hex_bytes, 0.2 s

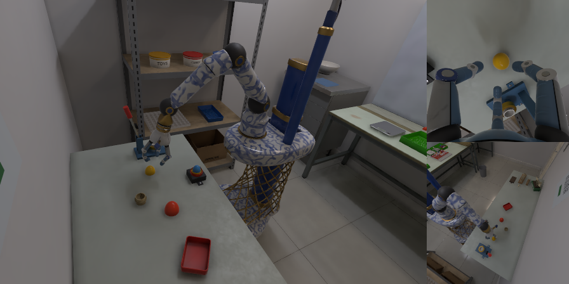R -188 666 812, -22 97 -12, -85 -13 51, 59, tips 0 -37 146, 32 19 146, -33 18 147. Base. Camera 1527, 6 56 83, 99 -11 0

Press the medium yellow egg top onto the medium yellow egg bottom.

82B87988780E7E9811959800800800800800800800800800800800800
